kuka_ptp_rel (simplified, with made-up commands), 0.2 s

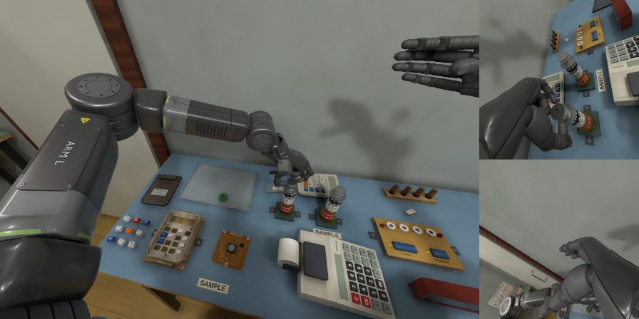R joints 67 42 -18 106 -79 59 -103, 461 -114 505, -20 98 -3, 98 20 -1, 96, tips 15 -12 123, 21 106 124, 4 106 125, -13 107 122, -28 104 102. L joints 111 31 -113 100 94 -37 14, 498 25 148, 0 0 -100, -56 83 0, 22, tips 17 -21 106, 17 -73 107, 6 -43 74, -10 -40 66, -22 -39 60. Torso joints 268. Camera 104 30 567, 70 28 -65, 36 -93 -2

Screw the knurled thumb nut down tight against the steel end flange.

R: PTP_REL {A1 -0.82, A2 -0.01, A3 0.02, A4 0.11, A5 -0.03, A6 -0.25, A7 -0.45}
L: PTP_REL {A1 -1.54, A2 -0.49, A3 1.95, A4 3.68, A5 -16.53, A6 -6.64, A7 25.97}
L: GRIP(21.9)
SET_torso({t1 3.7})
